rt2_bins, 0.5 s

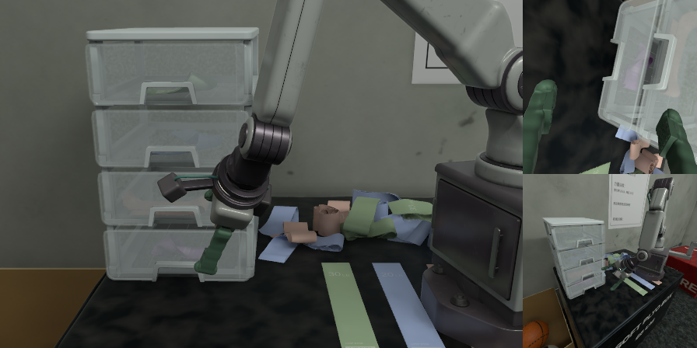R 417 -104 742, 18 -66 -73, -26 -75 61, 100. Camera 521 572 1027, -24 -93 -29, -97 25 0

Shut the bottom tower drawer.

1 128 128 128 128 128 128 1
